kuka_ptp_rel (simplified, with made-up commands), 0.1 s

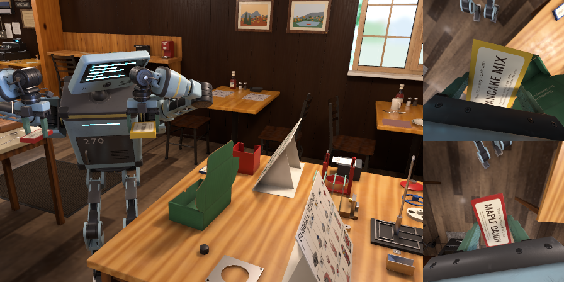R joints 152 40 -85 101 119 -109 84, 451 -193 343, -1 0 -100, 30 95 -1, 57. L joints 153 42 -86 102 118 -108 64, 450 200 342, 0 0 -100, 3 100 0, 94. Torso joints 330. Base. Camera 1754 235 759, -93 17 -34, 17 98 1

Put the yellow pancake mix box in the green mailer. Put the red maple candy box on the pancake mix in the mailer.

R: GRIP(43.9)
L: GRIP(81.0)
SET_base({forward 8.9, left -4.4, turn_left 2.95})
